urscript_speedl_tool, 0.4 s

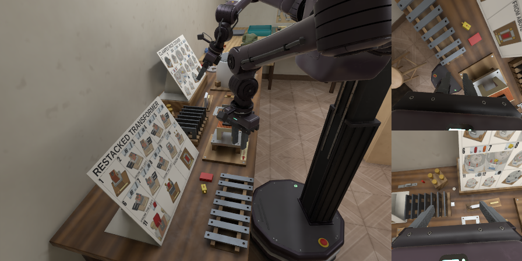R 9 384 1046, -48 87 13, 27 0 96, 110. L 121 467 587, 0 100 0, -59 0 81, 28. Base. Camera 629, -3 57 82, 100 6 0

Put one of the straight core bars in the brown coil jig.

speedl(in_tool([0.000, -0.001, -0.001, 0.00, 0.00, 0.00]), a=5) # right
rq_move(0) # right
speedl(in_tool([-0.021, -0.105, 0.124, -0.01, 0.01, 1.57]), a=5) # left
rq_move(189) # left
set_base([0.000, 0.000, 0.000])
